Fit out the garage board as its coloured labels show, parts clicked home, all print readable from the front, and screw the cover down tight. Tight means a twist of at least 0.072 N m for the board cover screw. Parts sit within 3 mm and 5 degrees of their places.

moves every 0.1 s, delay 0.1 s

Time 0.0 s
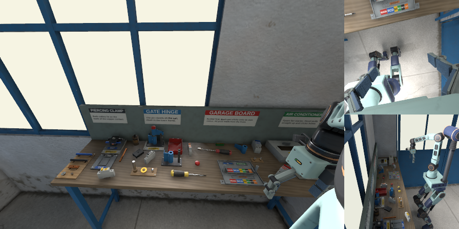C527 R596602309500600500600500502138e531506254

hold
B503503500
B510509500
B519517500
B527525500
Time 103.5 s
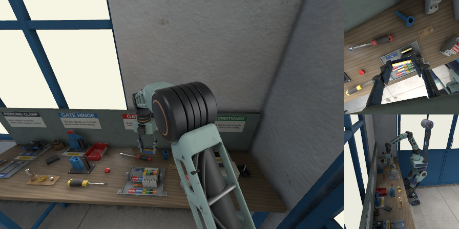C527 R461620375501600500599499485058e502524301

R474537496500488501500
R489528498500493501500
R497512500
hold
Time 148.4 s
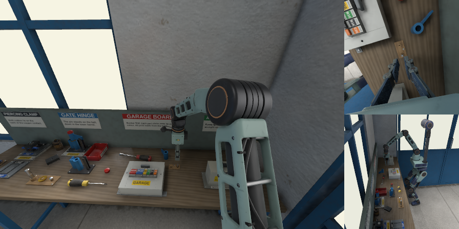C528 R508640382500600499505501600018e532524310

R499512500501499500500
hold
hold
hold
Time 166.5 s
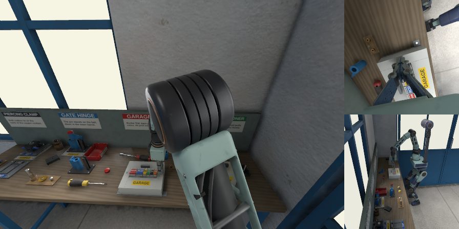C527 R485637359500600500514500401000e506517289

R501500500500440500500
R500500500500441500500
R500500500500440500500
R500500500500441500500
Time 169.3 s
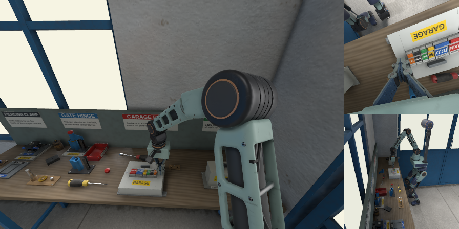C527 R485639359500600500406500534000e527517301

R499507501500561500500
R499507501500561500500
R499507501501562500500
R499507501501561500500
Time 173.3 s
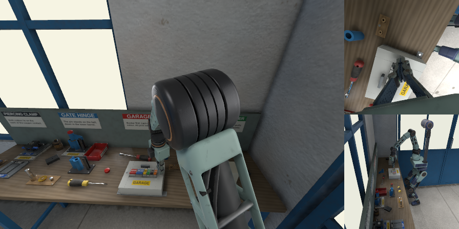C527 R485637358500600500572500431000e508516290

R501501500500440500500
R501501500499440500500
R500500500499441500500
R500500500500441500500
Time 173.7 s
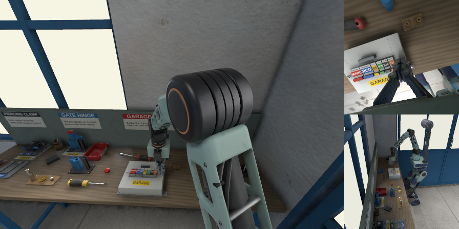C527 R485637358500600500599500514000e513516292

R500500500500441500500
R500500500500441500500
R500500500500440500500
R500500500500440500500
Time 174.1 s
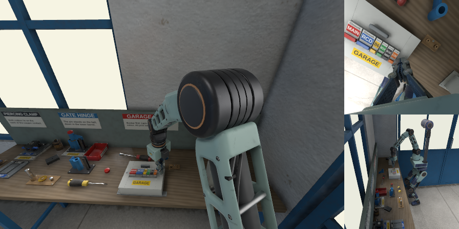C527 R485637358500600500560500580000e516516293

R500500500500441500500e506501504
R500501500499440499500
R500501500500440499500
R501500501500440500500
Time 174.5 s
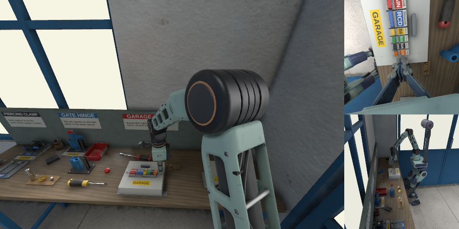C527 R485637358500600500464500593000e521516296

R501500500499441500500
R500501500499441500500
R499501500500440500500
R500500500500440500500
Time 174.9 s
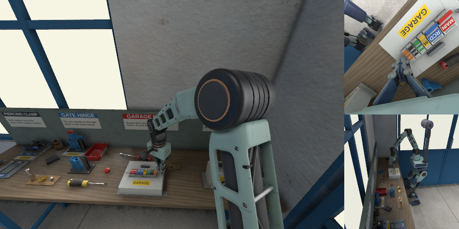C528 R485637359500600500405500531000e525517298

R501500500500440500500
R501501500499444500500
R500505499499466500500
R499509500500491500500
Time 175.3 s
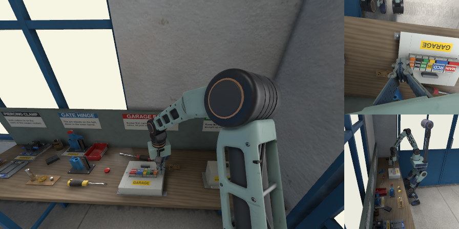C527 R485638358500600500409500458000e530518301

R500508500501523500500
R500508500500548500500
R500508500500559500500
R499508501500561500500
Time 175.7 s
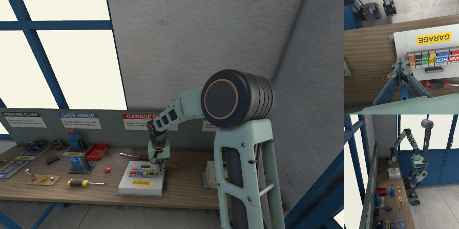C527 R485639359500600500400500502000e528518301

R499507501500561500500
R499507501500561500500e484499495
R499507501501561500500
R499507501501562500500
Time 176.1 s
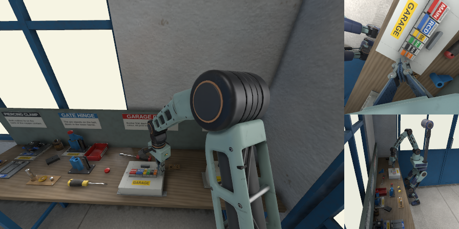C527 R485639359500600500448500585000e521517298

R499507501500562500500
R499507502500561501500
R499507502500560500500
R499507502501561500500
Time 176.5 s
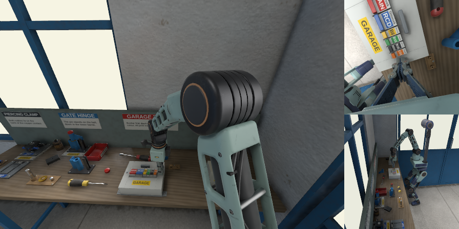C527 R485639359500600500535500594000e516516296

R499507502501561500500
R499507502500561500500
R499507502500561500500
R500506502500561500500
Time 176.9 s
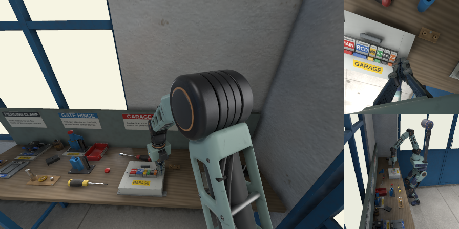C527 R484639359500600500595500531000e512517293

R500506501501561500500e485502495
R500506501500561500500e484503495
R500506501500561500500
R500506501500561500500
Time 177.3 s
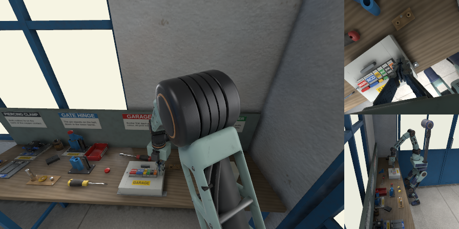C527 R485639359500600500590500456000e508517291

R500506501500562500500
R499506501500562500500
R499506500500561500500
R499506500500561499500
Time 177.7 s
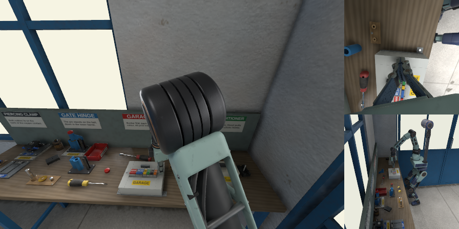C527 R485639359500600500521500402000e503518289

R499506500500561500500
R499506500500561500500e479507495
R499506500500561500500e478509494
R498506500499556500500
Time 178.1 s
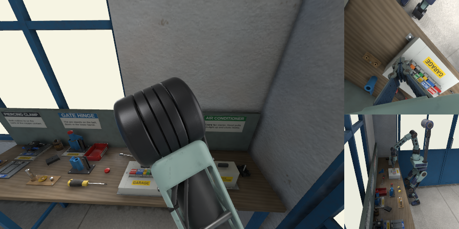C527 R485639359500600500436500423000e496520287

R498506500500535500500
R498506499500514500500
hold
hold
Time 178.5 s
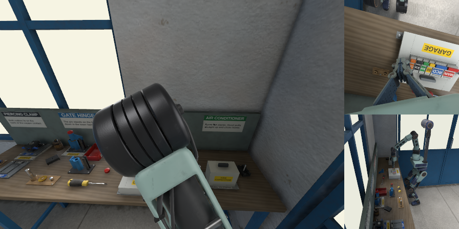C527 R485639359500600501410500456000e492521285

R498492499499495500511
R498481499499487500500
R500482501500474500500
R501493501501463500500
